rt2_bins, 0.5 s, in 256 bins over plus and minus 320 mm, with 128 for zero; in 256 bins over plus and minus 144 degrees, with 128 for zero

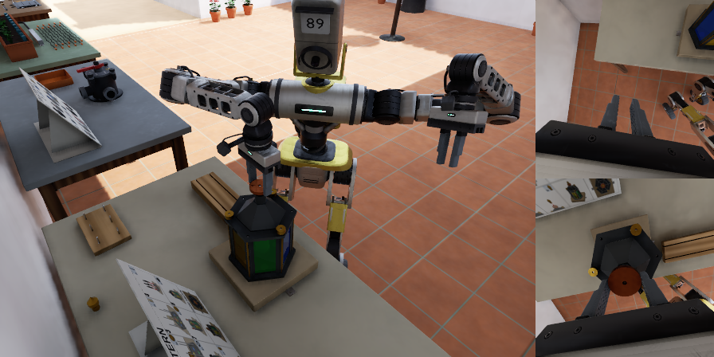R 429 -97 312, 0 1 -100, -65 -76 0, 53. L 347 340 388, 39 0 -92, -65 -71 -27, 20. Base. Camera 1100 78 873, -77 -18 -62, -21 98 -1

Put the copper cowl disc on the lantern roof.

0 128 128 121 128 128 128 156 128 128 128 128 128 128 208 128 128 128
